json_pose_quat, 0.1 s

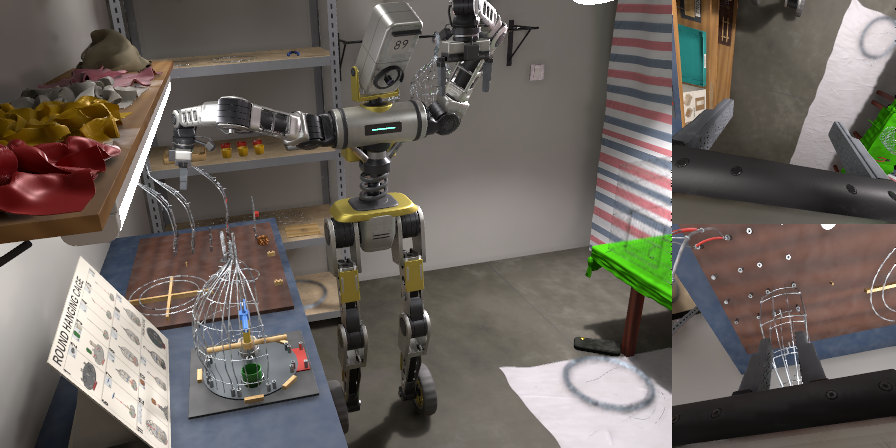R -39 -620 243, 0 -16 -99, 100 -3 0, 27. L 379 136 531, 0 0 -100, 0 100 0, 110. Base. Camera 1750 -521 791, -90 20 -38, 23 97 -6
{"right": {"position": [-0.039, -0.620, 0.243], "rotation": [0.057, 0.714, 0.695, -0.058], "gripper": 0.027}, "left": {"position": [0.379, 0.136, 0.531], "rotation": [0.000, 0.000, 1.000, 0.000], "gripper": 0.110}, "base": [0.000, 0.000, 0.000]}

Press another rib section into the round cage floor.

{"right": {"position": [-0.039, -0.625, 0.224]}}
